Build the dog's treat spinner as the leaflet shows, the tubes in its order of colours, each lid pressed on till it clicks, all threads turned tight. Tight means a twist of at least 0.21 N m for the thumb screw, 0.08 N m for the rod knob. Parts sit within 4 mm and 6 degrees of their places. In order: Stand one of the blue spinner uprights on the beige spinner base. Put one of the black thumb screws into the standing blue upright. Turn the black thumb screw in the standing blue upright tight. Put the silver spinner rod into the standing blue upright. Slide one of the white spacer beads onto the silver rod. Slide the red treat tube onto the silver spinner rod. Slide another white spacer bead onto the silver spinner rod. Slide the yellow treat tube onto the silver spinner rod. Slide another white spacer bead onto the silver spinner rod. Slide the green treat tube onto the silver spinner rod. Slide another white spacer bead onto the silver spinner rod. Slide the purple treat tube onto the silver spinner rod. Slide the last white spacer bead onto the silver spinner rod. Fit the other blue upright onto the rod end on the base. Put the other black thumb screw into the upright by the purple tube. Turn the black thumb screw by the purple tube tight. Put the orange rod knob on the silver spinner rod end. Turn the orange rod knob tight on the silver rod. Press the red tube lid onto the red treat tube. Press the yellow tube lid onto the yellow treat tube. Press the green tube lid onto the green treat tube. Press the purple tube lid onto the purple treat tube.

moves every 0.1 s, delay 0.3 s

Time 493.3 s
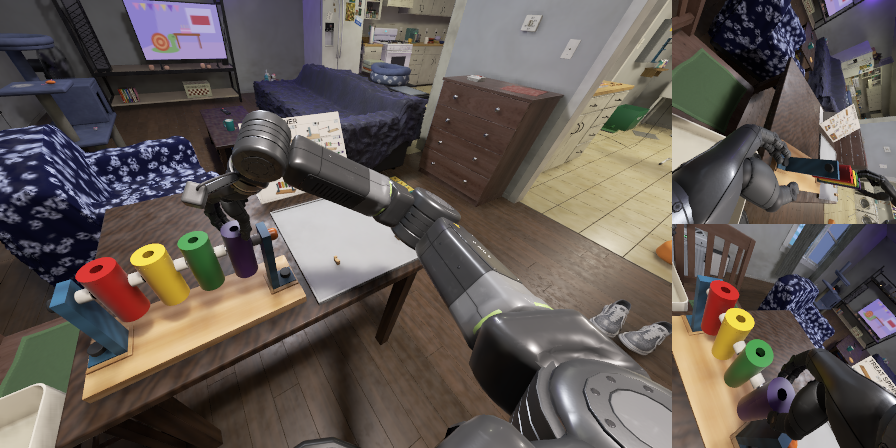C541 R453583342500600503414498550044t515516624i524575625m507575624r489543556l478542551e545570337 L346595268587500549540443428034t515478624i523428626m506428625r490460566l479461559e377579179 E471536

R502501500
R502498500
R502496499
R502496499
R502496499t503537489
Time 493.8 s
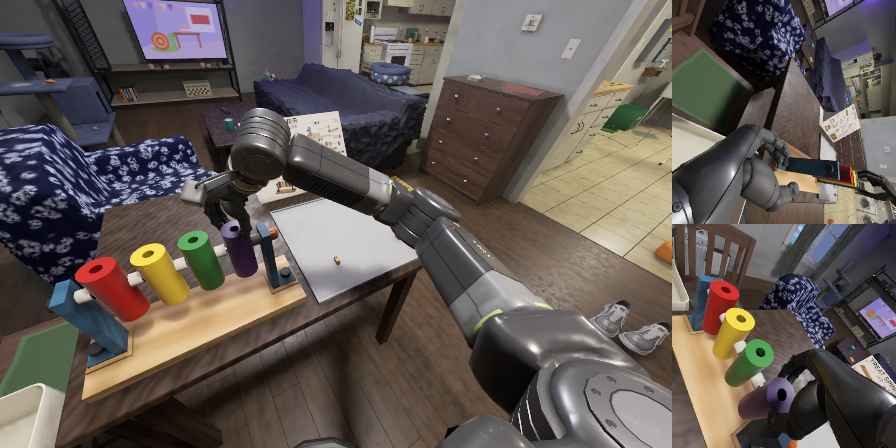C541 R453582341501600502414499550044t515516624i523575625m506575625r489543556l478542551e545569337 L347595267587500549540443428034t515478624i523428626m506428625r490460566l479461559e377579179 E471536

hold
Rt503536490i498482496
hold
Rt503535490i499483496m499482494
hold
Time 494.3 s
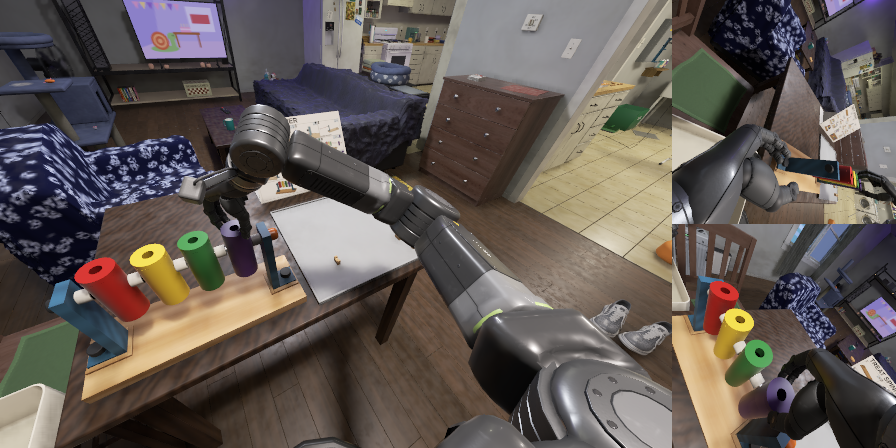C541 R454582341501600502414500550044t515516624i523575625m506575625r489543556l478542551e545568337 L347595267587500549540443428034t515478624i523428626m506428625r490460566l479461559e377578179 E471536

hold
R501500500t503534490i498483496
Rt502526494i498487497m500486496
Rt500509499i499496499m500495499
R502500499t500499500i500501500m500501500
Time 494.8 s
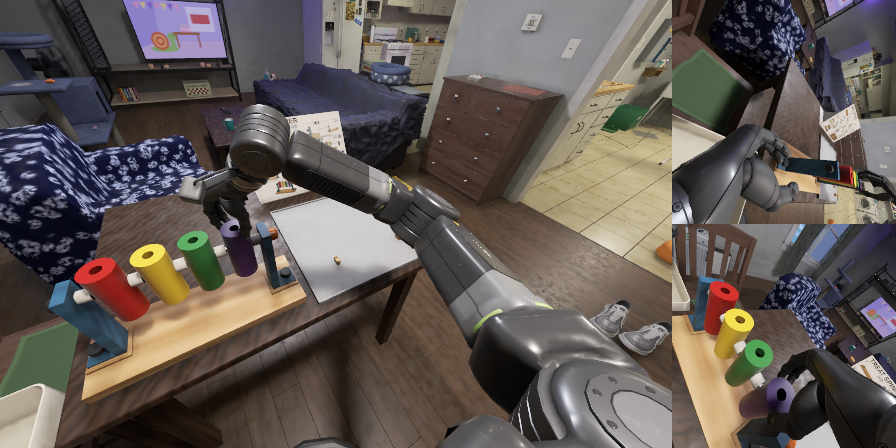C541 R454582341501600502414500550044t515516624i524575625m506575625r489543556l478542551e545568337 L347595267587500549540443428034t515478624i523428626m506428625r490460566l479461559e377578179 E471536

Rt500499500m500501500
Rt500499500i500502500m500502500
Rt500499500i500502500m500502500
Rt500495500i500505500m500505500r500499501l500499501
Rt500494500i500508500m500508500
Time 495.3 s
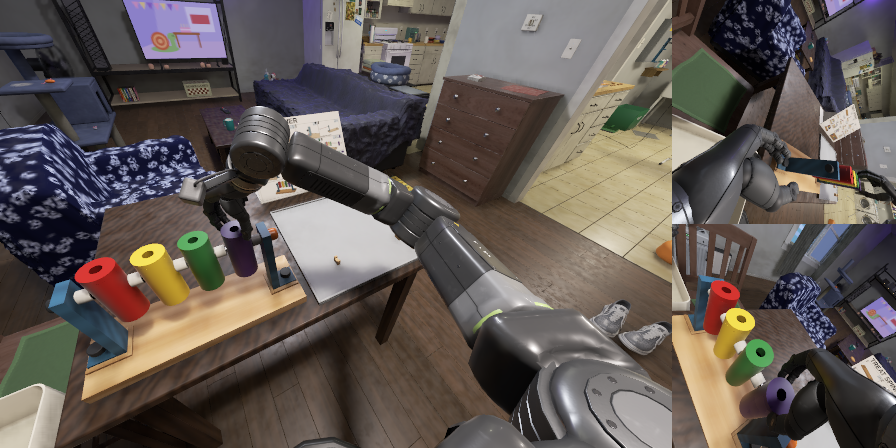C541 R453582341501600502413500550048t515513624i524577625m506577625r489543556l478542551e545569337 L347595267587500549540443428034t515478624i523428626m506428625r490460566l479461559e377579179 E471536

Rt500496500i500505500m500505500r500498506l500499504
Rt500499500r500499504l501498506
Rr500499507
Rt500501500l500500503
Rr500499504l500500502
